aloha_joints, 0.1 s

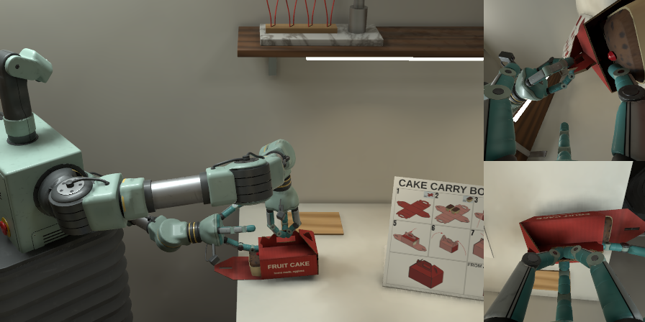R joints 100 37 -115 82 -111 85 92, 591 -283 125, 9 -8 -99, -29 95 -10, 0, tips 0 -7 146, 6 1 145, -9 5 147. L joints 41 3 -83 85 -55 -45 116, 536 -213 134, 74 -65 17, 14 -10 -99, 142, tips 0 81 147, 71 -41 147, -71 -41 147. Torso joints 437. Base. Camera -366 -1282 1102, 55 68 -48, 78 -63 0
[0.713, 0.059, -1.440, 1.476, -0.968, -0.793, 2.031, 1.00, 0.000, 0.081, 0.147, 0.071, -0.041, 0.147, -0.071, -0.041, 0.147, 1.741, 0.654, -2.009, 1.430, -1.935, 1.478, 1.605, 0.00, 0.000, -0.007, 0.146, 0.006, 0.001, 0.145, -0.009, 0.005, 0.147, 0.437, 0.000, 0.000, 0.000]

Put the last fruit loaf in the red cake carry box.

[0.709, 0.060, -1.442, 1.479, -0.961, -0.790, 2.030, 1.00, 0.000, 0.088, 0.144, 0.071, -0.041, 0.147, -0.070, -0.041, 0.147, 1.741, 0.653, -2.010, 1.429, -1.934, 1.479, 1.604, 0.08, 0.000, 0.009, 0.137, -0.013, -0.008, 0.131, 0.014, -0.009, 0.130, 0.437, 0.000, 0.000, 0.000]
